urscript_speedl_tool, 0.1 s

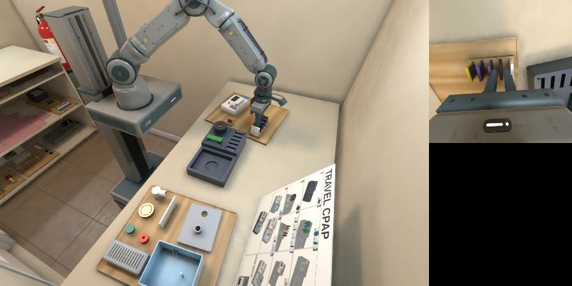R 185 608 731, 0 100 0, -55 1 -83, 15. Base. Camera 679, -2 71 70, 100 2 0

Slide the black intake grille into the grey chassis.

speedl(in_tool([-0.002, -0.003, 0.042, 0.00, 0.00, 0.00]), a=5)
rq_move(220)
set_base([0.000, 0.000, 0.00])
